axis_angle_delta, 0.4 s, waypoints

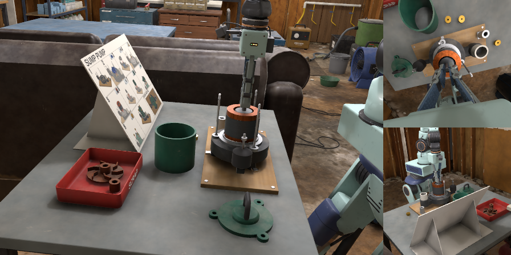R 332 -174 173, 0 0 -100, -18 -98 0, 11. Base. Camera 572 711 481, -10 -91 -40, -99 9 5

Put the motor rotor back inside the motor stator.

position: 0.0 0.0 -0.3; rotation: -0.16 -0.46 -0.87 0.1; gripper: 0.7
base: 0.0 0.0 0.0
